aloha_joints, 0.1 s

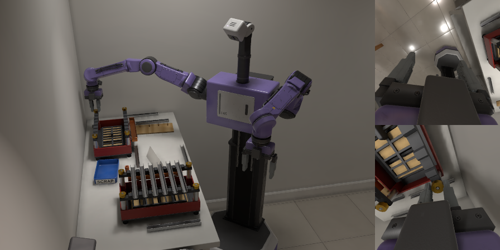R joints 150 57 -46 45 17 -88 -67, 290 -801 1036, 0 1 -100, 46 -89 -1, 27. L joints 141 18 17 64 5 -97 36, 601 301 1162, 0 0 -100, 0 -100 0, 94. Torso joints 782. Base. Camera 1759 678 1975, -76 -45 -46, -50 86 -1
[2.460, 0.313, 0.294, 1.118, 0.086, -1.696, 0.631, 1.00, 2.624, 0.997, -0.808, 0.780, 0.302, -1.544, -1.167, 0.29, 0.782, 0.000, 0.000, 0.000]

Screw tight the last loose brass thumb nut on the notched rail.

[2.459, 0.312, 0.294, 1.116, 0.087, -1.697, 0.631, 1.00, 2.547, 0.964, -0.860, 0.772, 0.429, -1.545, -0.626, 0.00, 0.782, 0.000, 0.000, 0.000]
